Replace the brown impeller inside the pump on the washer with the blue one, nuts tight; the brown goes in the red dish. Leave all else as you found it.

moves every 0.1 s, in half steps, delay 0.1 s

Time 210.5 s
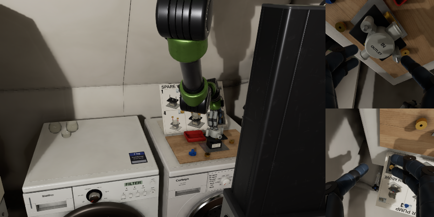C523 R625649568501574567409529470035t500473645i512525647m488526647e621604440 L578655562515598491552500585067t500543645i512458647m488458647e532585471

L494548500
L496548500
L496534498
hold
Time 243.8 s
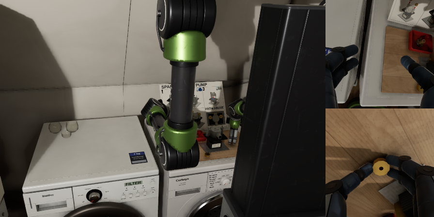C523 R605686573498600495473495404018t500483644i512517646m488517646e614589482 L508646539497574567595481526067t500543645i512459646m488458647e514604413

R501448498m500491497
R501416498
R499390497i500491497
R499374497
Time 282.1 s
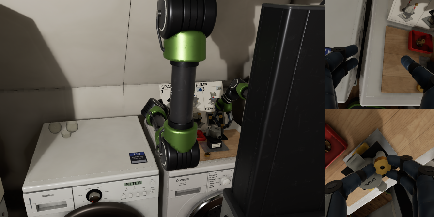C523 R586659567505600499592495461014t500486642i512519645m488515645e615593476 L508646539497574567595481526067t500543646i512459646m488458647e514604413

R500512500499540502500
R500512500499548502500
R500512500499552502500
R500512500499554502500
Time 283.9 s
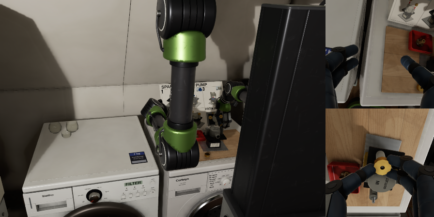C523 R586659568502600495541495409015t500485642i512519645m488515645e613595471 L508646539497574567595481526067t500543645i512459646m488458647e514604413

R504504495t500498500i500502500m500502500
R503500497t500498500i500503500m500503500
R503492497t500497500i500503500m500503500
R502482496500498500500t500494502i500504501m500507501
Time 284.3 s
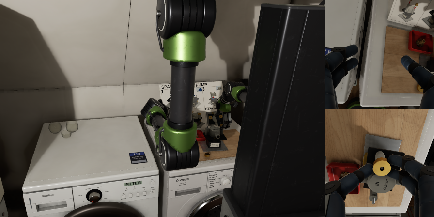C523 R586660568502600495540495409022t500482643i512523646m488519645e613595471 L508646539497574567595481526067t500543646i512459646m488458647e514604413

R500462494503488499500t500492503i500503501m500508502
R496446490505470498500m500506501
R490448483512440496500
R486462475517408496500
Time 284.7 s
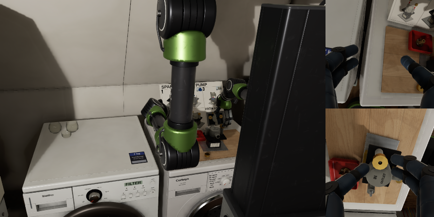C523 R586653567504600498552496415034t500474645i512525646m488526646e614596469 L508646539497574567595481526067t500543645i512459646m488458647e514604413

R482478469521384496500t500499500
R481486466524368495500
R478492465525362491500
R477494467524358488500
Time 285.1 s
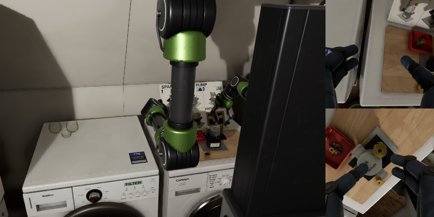C523 R583650562504599513594500466035t500473645i512525646m488526646e616598464 L508646539497574567595481526067t500543645i512459646m488458647e514604413

R475496466524358484500
R475496466523358481500
R476496464522358479500
R476496464521358474500
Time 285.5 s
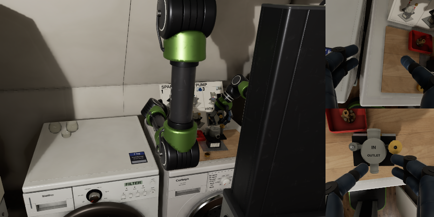C523 R579650557499596528591490541035t500473645i512525646m488526646e615598465 L508646539497574567595481526067t500543645i512459646m488458647e514604413

R477498462527360470500
R477498462533360468500
R477500460534362464500
R479500461533364462500
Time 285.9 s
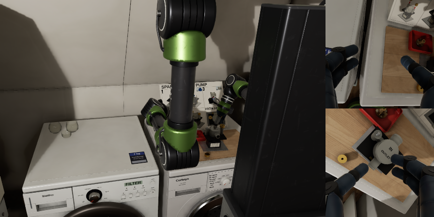C523 R576650552489591539535466588036t500473645i512525646m488526646e613598463 L508646539497574567595481526067t500543646i512459646m488458647e514604413

R478500463533364457500
R478500465530366454500
R478502465522366451500
R478502465513366447500
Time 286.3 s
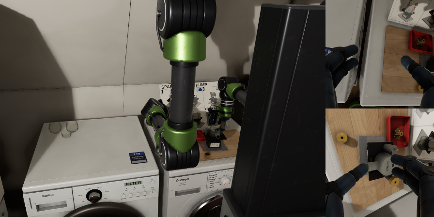C523 R572650547479588543460452578036t500473645i512525646m488526646e611600458 L508646539497574567595481526067t500543646i512459646m488458647e514604413

R477500467500364446500
R476500469490364444500
R476502469481362447500
R477508471475362451500
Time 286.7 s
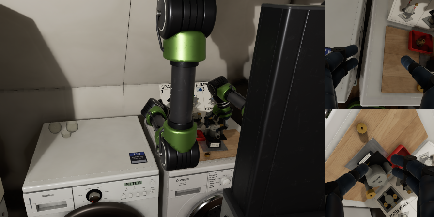C523 R568650542479595525407473526036t500473645i512525646m488526646e607599458 L508646539497574567595481526067t500543645i512459646m488458647e514604413

R479530472471374456500
R484552476472390463500
R490574483478426474500
R494584489488458487500
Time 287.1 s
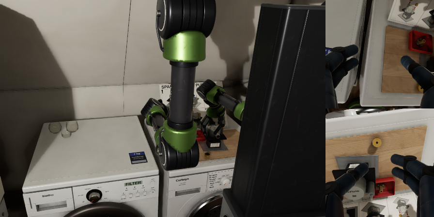C523 R565657538493600500406493468036t500473645i512525646m488526646e602597461 L508646539497574567595481526067t500543646i512459646m488458647e514604413

R499590493
R502592496
R502584496
R502574496
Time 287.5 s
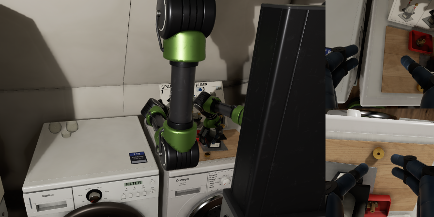C523 R565672537495600498408495461036t500473645i512525646m488526646e600596463 L508646539497574567595481526067t500543645i512459646m488458647e514604413

R502550496
hold
hold
R501502498
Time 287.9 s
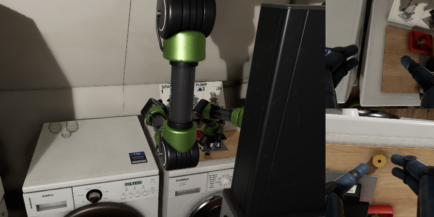C523 R565678537495600498408495461036t500473645i512525646m488526646e599595464 L508646539497574567595481526067t500543646i512459646m488458647e514604413

hold
hold
R502514501
R501530503
R501540503
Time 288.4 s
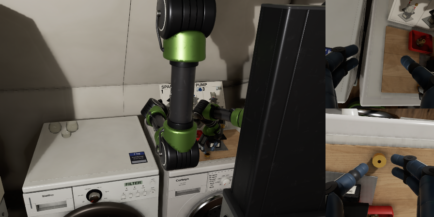C523 R565679537495600498408494461036t500473645i512525646m488526646e599595465 L508646539497574567595481526067t500543645i512459646m488458647e514604413

R500538500
R501526498
hold
hold
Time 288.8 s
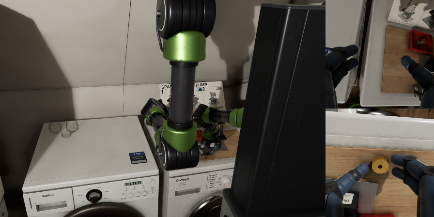C523 R565685538495600498408495461036t500473645i512525646m488526646e597593468 L508646539497574567595481526067t500543645i512459646m488458647e514604413

hold
hold
Rt500504500i500496500m500497500
Rt500505500i500495500m500490500
Rt500505500
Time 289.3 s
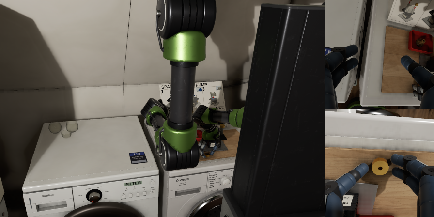C523 R565685538495600498408495461032t500475645i512524646m488525646e597593468 L508646539497574567595481526067t500543645i512459646m488458647e514604413

Rt500505500i500495500m500496500
Rt500505500i500495500m500497500
Rt500502500i500499500
Rt500506498i500497499m500494499
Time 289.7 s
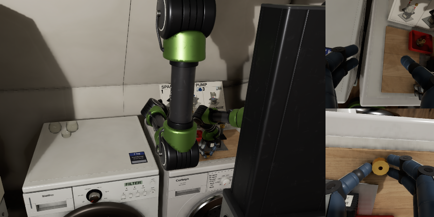C523 R565685538495600498408495461021t500480646i512519647m488518647e597593468 L508646539497574567595481526067t500543645i512459646m488458647e514604413

Rt500510496i500493497m500491497
R501496498t500511495i500492497m500491497
R503472499t500512495i500491497m500489496
R503442499t500511496
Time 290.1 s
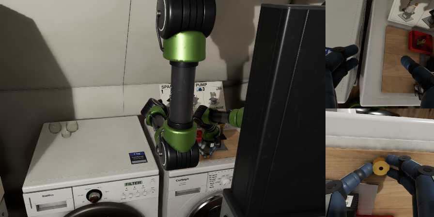C523 R565685538495600498408495461018t500482644i512518646m488517646e597594467 L508646539497574567595481526067t500543646i512459646m488458647e514604413

R503408499
R501380498
R502364496500498500500
R501358503500494500500
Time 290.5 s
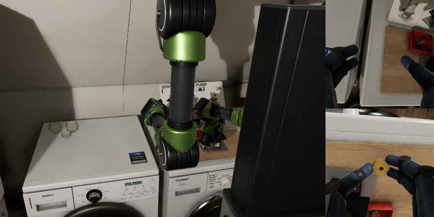C523 R565671538495600498408495461017t500482644i512517646m488517646e601596462 L508646539497574567595481526067t500543646i512459646m488458647e514604413

R504372523498470499500
R505392550498440499500
R507426577499408497500
R508456596501386498500
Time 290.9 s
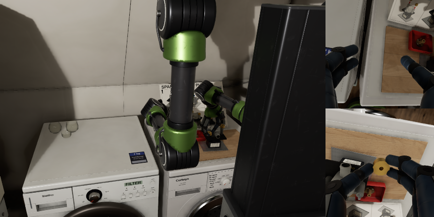C523 R565652542495600496418494444017t500482644i512517646m488517646e602596463 L508646539497574567595481526067t500543646i512459646m488458647e514604413

R509478603503376499500
R510490601504378500500
R509494588504398502500
R509496568504422502500
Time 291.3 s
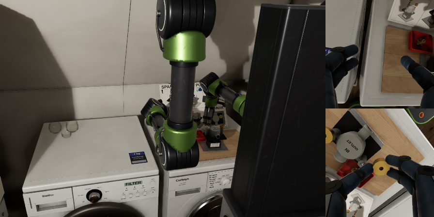C523 R566648558499600493469493405017t500482644i512517646m488517646e603594470 L508646539497574567595481526067t500543646i512459646m488458647e514604413

R505496541504452502500
R502498520504474502500
hold
hold
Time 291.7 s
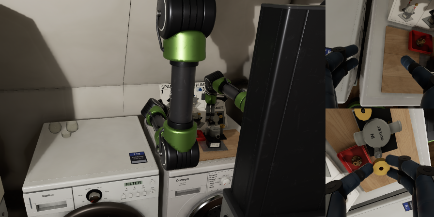C523 R567648565500600494495494400017t500482644i512517646m488517646e603593472 L508646539497574567595481526067t500543645i512459646m488458647e514604413

R501498498t500510497m500488495
hold
R501502498
R501518498497504503500
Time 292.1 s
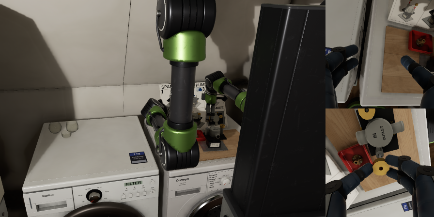C523 R567648565500600495496495400018t500482645i512517646m488516646e603593472 L508646539497574567595481526067t500543646i512459646m488458647e514604413

R502536496495508507500
R502544496493508506500
R501544498495508507500
R501536498
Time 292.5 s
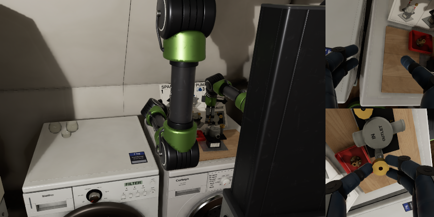C523 R567653565497600492493492401018t500482645i512517646m488516646e603592473 L508646539497574567595481526067t500543645i512459646m488458647e514604413

R502530496499506502500
R503520497500524500500
R503510497500548500500
R503502497500584500500
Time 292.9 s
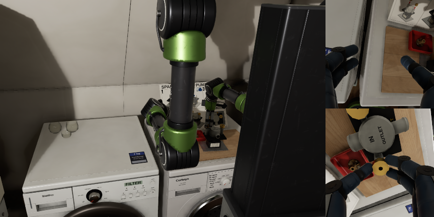C523 R567658565495600492486491401017t500482645i512517646m488516646e603592474 L508646539497574567595481526067t500543645i512459646m488458647e514604413

R504502495500614500500
R504502495500634500500
R502502494502644501500
R503502493502648501500
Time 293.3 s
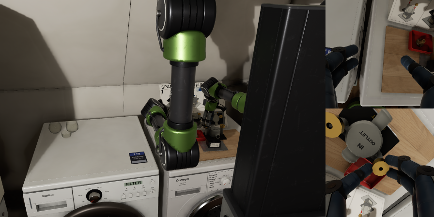C523 R567658565490599496433490427017t500482645i512517646m488516646e599588479 L508646539497574567595481526067t500543645i512459646m488458647e514604413

R503502493502650501500
R503502493500650500500
R502502490499650502500
R502500490500650504500
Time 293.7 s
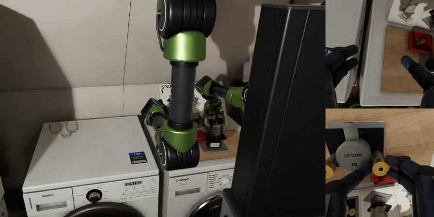C523 R567658564489599506401489499017t500482645i512516645m488516646e594581487 L508646539497574567595481526067t500543645i512459646m488458647e514604413

R501500492500650506500
R501500492500650506500
R501500492497650507500
R499500491495650507500
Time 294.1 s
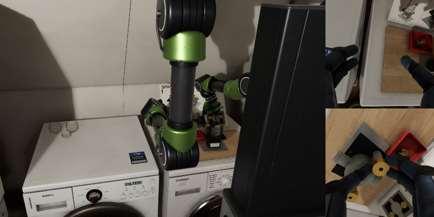C523 R567658564495599515431486571017t500482645i512516645m488516646e593574494 L508646539497574567595481526067t500543646i512459646m488458647e514604413

R499500493493650508500
R499500493493650508500
R498500495491650507500
R498500495491650505500
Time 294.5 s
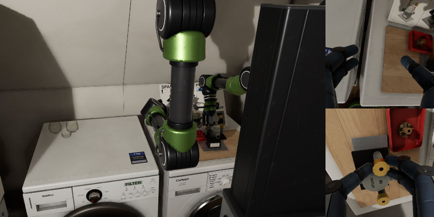C523 R566658564504599514505486599017t500482645i512517646m488517646e597573497 L508646539497574567595481526067t500543645i512459646m488458647e514604413

R498500495491650505500
R500500496494650504500
R500500496496650505500
R500500496498650506500
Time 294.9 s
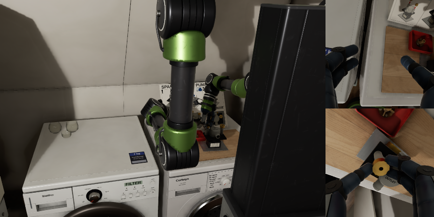C523 R566658564510599505576489564017t500482645i512517646m488516646e602579493 L508646539497574567595481526067t500543646i512459646m488458647e514604413

R499500497498652504500
R501500498500652504500
R501500498500646504500
R498500499502626505500
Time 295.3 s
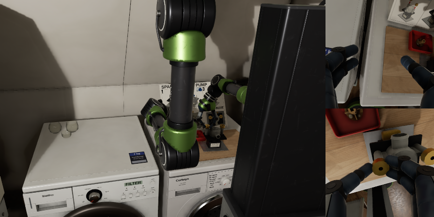C523 R566658564510599495599489488017t500482645i512517646m488516646e605588482 L508646539497574567595481526067t500543645i512459646m488458647e514604413

R498500499503602503500
R498500499503566503500
hold
hold
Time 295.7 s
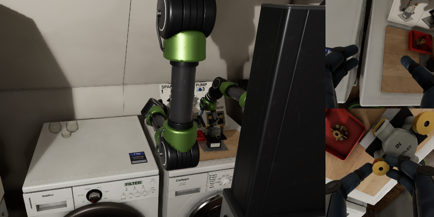C523 R566658564505600491579491440017t500482645i512517646m488516646e606591477 L508646539497574567595481526067t500543646i512459646m488458647e514604413

hold
hold
hold
R497500497506498500500t500508498i500495499m500492498
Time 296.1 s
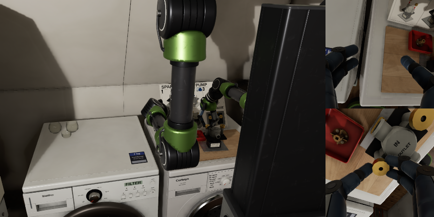C523 R566658564504600492577491437017t500482645i512517646m488516646e606591477 L508646539497574567595481526067t500543645i512459646m488458647e514604413

R497500497510490502500t500503499i500498499m500497499
R498500495510470502500t500499500i500501500m500501500
R499500493506444500500t500498500i500502500m500502500
R499498493504408502500t500497500i500502500m500503500
